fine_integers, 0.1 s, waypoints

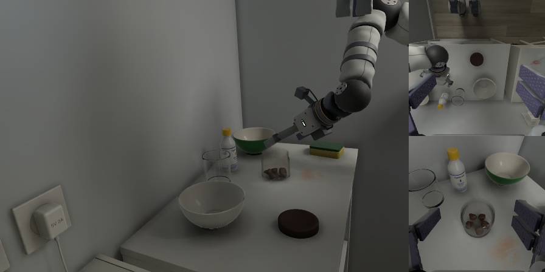R 503 -105 124, 74 -35 -58, -43 -90 0, 110. L 328 101 414, 0 0 -100, 0 100 0, 120. Camera 296 672 406, 48 -82 -31, -88 -47 -10
50309,-10512,12429,25560,-5746,13229,10998,32809,10124,41379,4,31399,-8,11999

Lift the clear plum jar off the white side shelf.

50783,-11403,10429,25651,-5973,13190,10996,32825,10133,41382,2,31402,-13,12000
